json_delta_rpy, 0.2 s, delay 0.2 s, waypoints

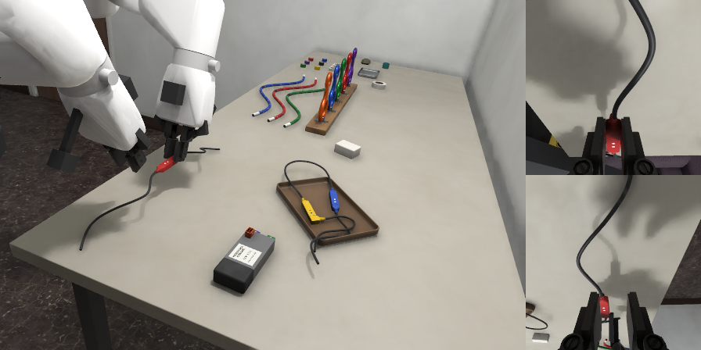R 483 47 116, 25 30 -92, -77 64 0, 24. L 567 128 85, -22 -28 -94, 78 -63 0, 13. Camera 527 -534 417, 27 82 -50, 96 -26 10

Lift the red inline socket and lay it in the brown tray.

{"right": {"position": {"x": -22.2, "y": -19.7, "z": 5.0}}, "left": {"position": {"x": 31.5, "y": -9.1, "z": 33.4}, "rotation": {"roll": -0.2, "pitch": -2.5, "yaw": 3.5}, "grip": 0.00}}
